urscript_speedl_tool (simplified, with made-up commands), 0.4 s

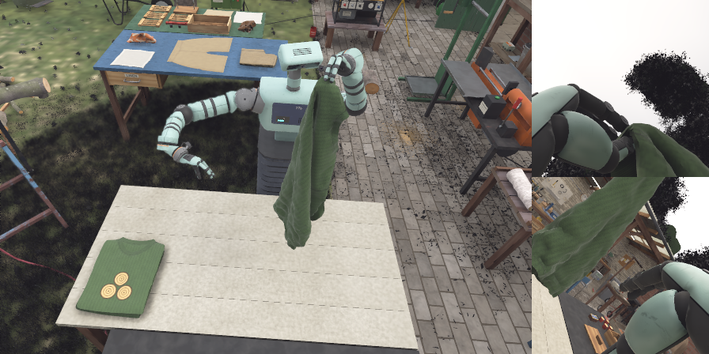R -201 981 918, 50 79 -36, 65 -61 -46, 81, tips 13 -11 103, 18 88 105, 3 89 106. L 193 480 824, -40 34 -85, 15 94 30, 0, tips 15 -38 101, 18 -51 106, 2 -49 104. Base. Camera 1372, 3 73 68, 100 -4 0

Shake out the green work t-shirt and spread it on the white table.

right: speedl(in_tool([0.000, 0.000, 0.000, 0.00, 0.00, 0.00]), a=5)
right: rq_move(0)
right: set_thumb([0.000, 0.000, 0.000])
right: set_index([0.000, 0.000, 0.000])
right: set_middle([0.000, 0.000, 0.000])
left: speedl(in_tool([0.000, 0.000, 0.000, 0.00, 0.00, 0.00]), a=5)
left: rq_move(255)
left: set_thumb([0.000, 0.000, 0.000])
left: set_index([0.000, 0.000, 0.000])
left: set_middle([0.000, 0.000, 0.000])
set_base([0.000, 0.000, 0.000])
